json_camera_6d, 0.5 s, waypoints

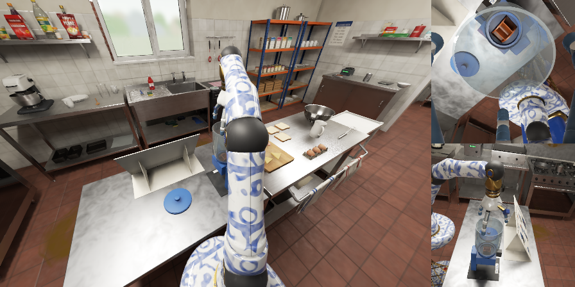R 51 -92 645, 0 78 62, 68 46 -57, 141, tips 0 -79 147, 68 40 147, -68 39 147. Base. Camera 714, 0 -79 -61
{"arm": {"position": [0.051, -0.092, 0.645], "rotation": [0.733, -0.421, 0.534, 0.680, 0.455, -0.574], "gripper": 0.141, "thumb": [0.000, -0.079, 0.147], "index": [0.068, 0.040, 0.147], "middle": [-0.068, 0.039, 0.147]}, "base": [0.000, 0.000, 0.000]}

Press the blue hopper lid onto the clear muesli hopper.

{"arm": {"position": [-0.024, -0.080, 0.600], "rotation": [0.645, -0.474, 0.600, 0.765, 0.402, -0.504], "gripper": 0.103, "thumb": [0.000, -0.063, 0.147], "index": [0.050, 0.029, 0.147], "middle": [-0.048, 0.028, 0.147]}, "base": [0.000, 0.000, 0.000]}
